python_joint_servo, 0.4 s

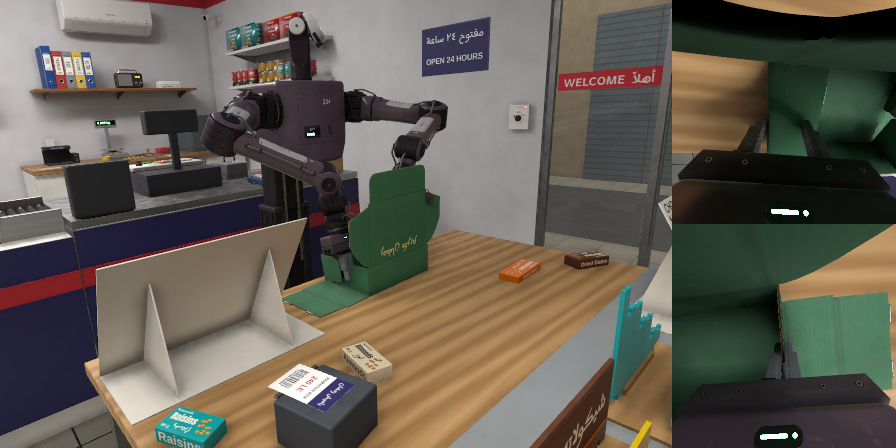R joints 78 47 -111 107 -53 -30 143, 459 -187 42, 30 0 -95, 0 -100 0, 2. L joints 82 26 -103 95 -68 -7 159, 442 50 85, 0 -11 -99, 2 -99 11, 51. Torso joints 773. Base. Camera 1310 -962 493, -73 63 -25, 66 75 -5
right.servo_j([1.365, 0.820, -1.942, 1.861, -0.917, -0.532, 2.495])
right.gripper.move(0.002)
left.servo_j([1.426, 0.447, -1.804, 1.663, -1.184, -0.121, 2.782])
left.gripper.move(0.051)
torso.move(0.773)
base.move(0.000, 0.000, 0.000)

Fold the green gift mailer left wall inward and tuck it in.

right.servo_j([1.362, 0.809, -1.943, 1.846, -0.924, -0.518, 2.491])
right.gripper.move(0.000)
left.servo_j([1.416, 0.427, -1.817, 1.641, -1.184, -0.131, 2.786])
torso.move(0.772)
base.move(0.000, 0.000, 0.001)
